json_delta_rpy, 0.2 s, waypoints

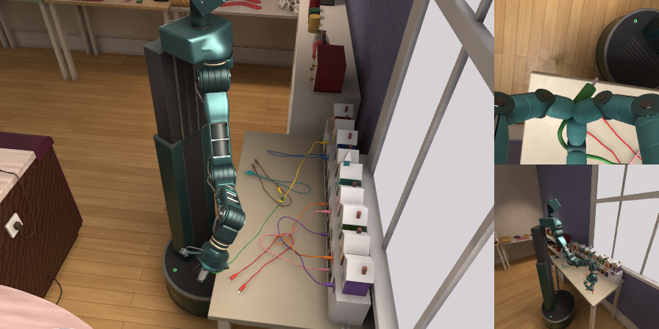R 387 -380 171, -26 -4 -96, -24 97 3, 1, tips 0 -10 137, 4 3 134, -9 5 137. Base. Camera 939 -867 1309, -47 57 -67, 77 64 2

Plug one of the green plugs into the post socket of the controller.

{"arm": {"position": {"x": -3.6, "y": -25.9, "z": -1.4}, "rotation": {"roll": -1.0, "pitch": -1.4, "yaw": -0.6}, "grip": 0.00, "thumb": {"thumb_x": 0.0, "thumb_y": 8.0, "thumb_z": -6.0}, "index": {"index_x": -7.0, "index_y": -4.0, "index_z": -5.1}, "middle": {"middle_x": 10.0, "middle_y": -6.0, "middle_z": -8.0}}}
